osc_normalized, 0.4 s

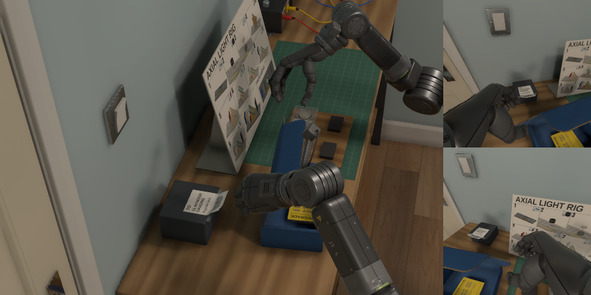R 631 -163 207, 1 55 -83, 100 -2 0, 44, tips 15 17 124, 21 76 125, 4 77 125, -12 77 122, -28 79 109. L 615 154 208, 7 -54 -84, -99 -11 0, 44, tips 15 -17 125, 21 -76 125, 4 -77 125, -13 -77 122, -28 -79 109. Base. Camera 362 1162 1257, 24 -71 -66, -96 -28 -5

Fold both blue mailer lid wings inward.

[0.015, 0.037, -0.034, 0.000, 0.001, 0.021, 0.27, 0.001, 0.035, 0.000, 0.000, -0.026, 0.000, -0.002, -0.032, 0.001, 0.001, -0.030, 0.000, 0.000, -0.040, 0.000, -0.013, -0.018, -0.068, 0.000, 0.002, 0.042, 0.31, 0.000, -0.044, 0.000, 0.001, 0.036, 0.001, 0.000, 0.028, -0.001, 0.000, 0.033, 0.000, 0.000, 0.044, 0.000, 0.000, 0.000, 0.000]
